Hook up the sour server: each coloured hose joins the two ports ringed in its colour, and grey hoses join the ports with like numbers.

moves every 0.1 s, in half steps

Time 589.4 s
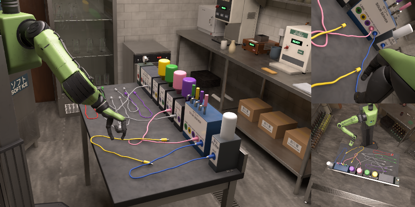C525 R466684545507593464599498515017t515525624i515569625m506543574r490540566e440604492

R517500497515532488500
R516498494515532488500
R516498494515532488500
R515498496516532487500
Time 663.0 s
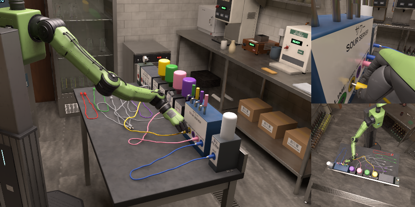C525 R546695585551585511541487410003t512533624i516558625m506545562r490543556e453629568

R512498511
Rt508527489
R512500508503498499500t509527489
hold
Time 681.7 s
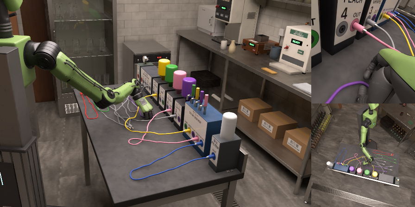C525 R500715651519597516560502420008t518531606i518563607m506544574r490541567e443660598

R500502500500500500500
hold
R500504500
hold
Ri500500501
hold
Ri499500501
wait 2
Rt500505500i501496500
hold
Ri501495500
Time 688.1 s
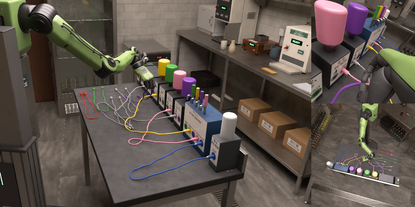C525 R500668651521597514559499419000t518537607i519553608m506544568r490541560e445620597

R504476505495494504500
R509452511489490509500
R513434513486484510500
R514426512486480510500
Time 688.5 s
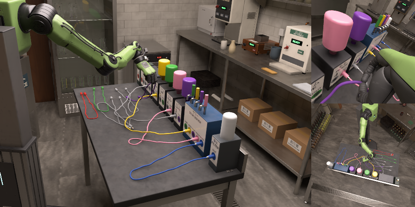C525 R501659653515599508565496424000t518537607i519553608m506544568r490541560e447616601

R514426512489476505500
R512428511492472502500
R508434510492472497500
R508438510493472496500t500503498i500496498
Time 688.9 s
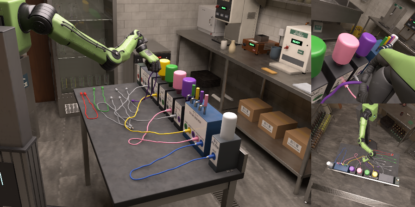C525 R504645655512599504577493436000t518537607i519553608m506544568r490541560e451610601

R508440510494472494500t500504498m500500499r500501499
R509438511496474492500m500500498
R508440510496478492500r500501498
R508440510497480493500t500503498i501497498r500500499
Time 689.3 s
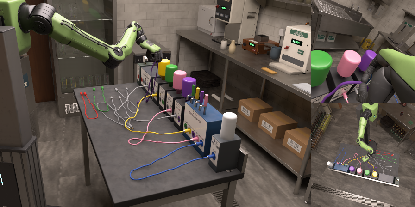C525 R506630658517599502588486456000t518537607i519553608m507544566r490542559e455607599

R506444509497482493500m500500501r500499501
R506446509496484495500
R506446506496486495500
R502448504496486492500m500500501
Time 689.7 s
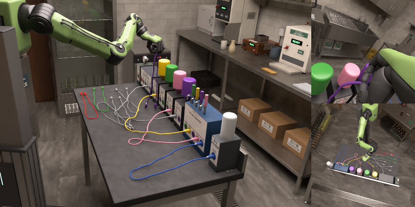C525 R508618659521598502593481467000t518537607i519553608m506544567r490541560e458602599

R499452502497484491500
R499454502497484491500
R499458502496486492500
R497460501496488492500
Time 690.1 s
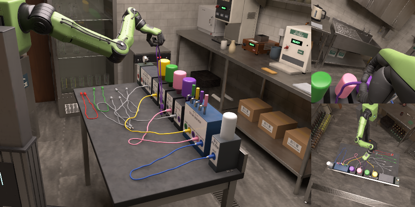C525 R508608660527596501594474479000t518537606i519553608m506544568r490541560e460599597

R497460501496488492500t500504498i500496498m500500499
R497462501497490493500r500501499
R498466499497492493500m500500498r500501498
R498468499497492493500
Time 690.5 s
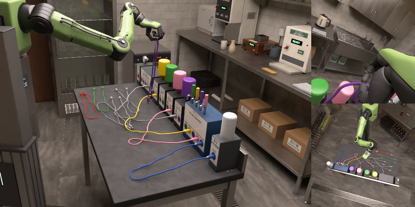C525 R508600660532595501594468487000t518537606i519553608m507544567r490542559e461596596

R498472499499494494500m500501498
R497474501499494494500r500500499
R497476501498494496500
R498478499498496496500
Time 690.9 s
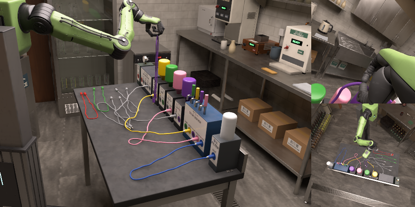C525 R508594660536593501593465492000t518537606i519553608m507545565r490542557e462594596

R500486500499498497500
hold
hold
hold
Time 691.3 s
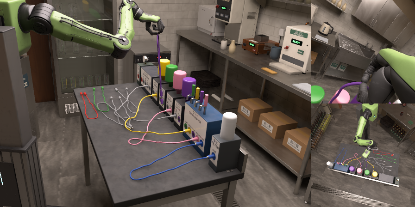C525 R508592659537593501593464493000t518537606i519553608m507545565r490542557e463594596

hold
hold
hold
R498500499
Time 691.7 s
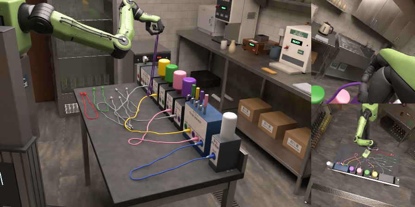C525 R508592660537593501593464493000t518537606i519553608m507545565r490542557e463594596

hold
hold
hold
hold
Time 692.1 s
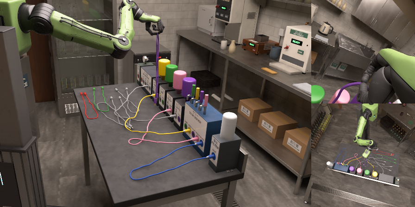C525 R508593659537593501593464493000t518537606i519553608m507545565r490542557e463594596

hold
hold
hold
hold
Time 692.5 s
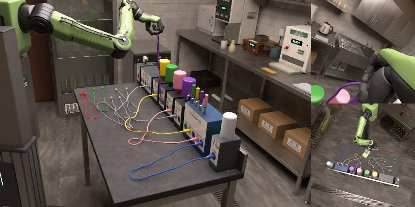C525 R508593659537593501593463493000t518537606i519553608m507545565r490542557e463594596

hold
hold
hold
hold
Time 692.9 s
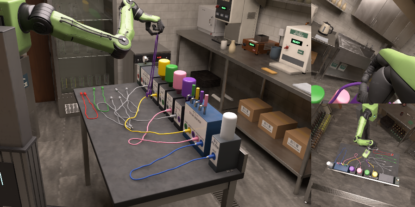C525 R508593659537593501593463493000t518537606i519553608m507545565r490542557e463594596

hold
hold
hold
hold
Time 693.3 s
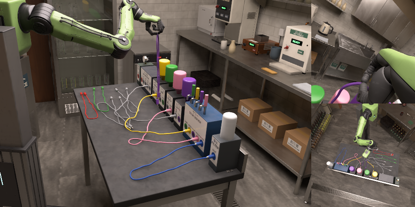C525 R508593659537593501593463493000t518537606i519553608m507545565r490542557e463594596

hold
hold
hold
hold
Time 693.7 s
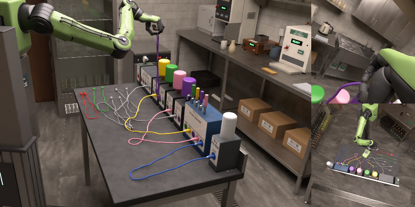C525 R508593659537593501593463493000t518537606i519553608m507545565r490542557e463594596

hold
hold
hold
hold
